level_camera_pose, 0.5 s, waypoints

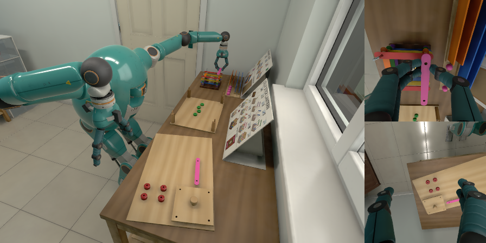R -203 415 462, 0 100 0, 38 0 93, 126, tips 0 -75 146, 12 74 147, -12 74 147. L 316 534 1512, 0 100 -1, 94 -1 -33, 14, tips 0 16 146, 12 -14 146, -12 -14 146. Base. Camera 666, 2 57 82, 100 -3 0
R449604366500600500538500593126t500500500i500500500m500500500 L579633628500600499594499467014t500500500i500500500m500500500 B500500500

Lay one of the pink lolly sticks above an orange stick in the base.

L579636628501600499594499467000t500492497i500506498m500506499
